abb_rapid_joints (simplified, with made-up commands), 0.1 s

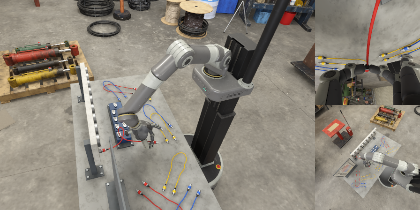R joints -23 63 -14 86 8 77 88, 507 177 958, -51 14 -85, -43 -89 11, 8, tips 0 -18 158, 30 103 174, 0 14 161, -30 96 175. Torso joints 968. Base. Camera 836 868 1989, -32 -65 -69, -93 37 8
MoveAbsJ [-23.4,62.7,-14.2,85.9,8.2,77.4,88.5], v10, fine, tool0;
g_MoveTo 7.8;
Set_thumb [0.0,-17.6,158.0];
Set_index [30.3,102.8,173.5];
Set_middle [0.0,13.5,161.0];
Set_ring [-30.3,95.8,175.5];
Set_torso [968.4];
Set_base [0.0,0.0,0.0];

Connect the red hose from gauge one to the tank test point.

MoveAbsJ [-23.6,61.1,-14.4,84.7,1.2,74.3,79.6], v300, fine, tool0;
g_MoveTo 0.0;
Set_thumb [0.0,-4.0,149.5];
Set_index [30.3,108.8,169.4];
Set_middle [0.0,-6.9,148.5];
Set_ring [-30.3,94.7,176.0];
Set_base [0.2,0.0,0.0];
